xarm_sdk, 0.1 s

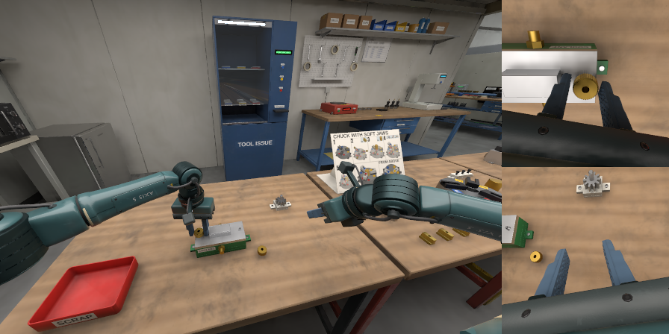R 436 -286 170, 65 15 -74, 22 -98 0, 44. L 524 65 74, -1 0 -100, 23 97 -1, 36. Base. Camera 119 -19 506, 87 -19 -46, -21 -98 0
right.set_servo_cartesian([436.3, -286.2, 170.0, -179.6, -42.2, 12.4])
right.set_gripper_position(337)
left.set_servo_cartesian([523.7, 64.5, 74.4, -179.6, -0.7, 167.0])
left.set_gripper_position(281)
base.move(0.0, 0.0, 0.0)

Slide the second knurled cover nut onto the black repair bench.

right.set_servo_cartesian([436.2, -286.5, 170.2, -179.6, -42.2, 12.4])
left.set_servo_cartesian([523.4, 64.3, 74.4, -179.7, -0.3, 141.5])
left.set_gripper_position(2)
base.move(-0.2, 0.0, 0.0)
